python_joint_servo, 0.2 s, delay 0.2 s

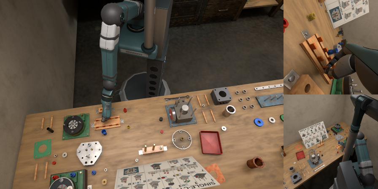R joints -86 54 106 -29 -36, 112 606 29, 37 27 -89, -40 91 10, 0, tips 15 39 124, 16 53 125, 6 44 71. Torso joints 674. Base. Camera -222 917 1014, 13 -47 -87, -97 -26 -1
arm.servo_j([-1.498, 0.935, 1.851, -0.511, -0.624])
arm.gripper.move(0.000)
arm.move_thumb(0.015, 0.039, 0.124)
arm.move_index(0.016, 0.053, 0.125)
arm.move_middle(0.006, 0.044, 0.071)
torso.move(0.674)
base.move(0.000, 0.000, 0.000)

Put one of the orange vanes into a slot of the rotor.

arm.servo_j([-1.448, 0.774, 2.008, -0.530, -0.691])
arm.move_thumb(0.016, 0.052, 0.119)
arm.move_index(0.019, 0.041, 0.120)
arm.move_middle(0.006, 0.044, 0.066)
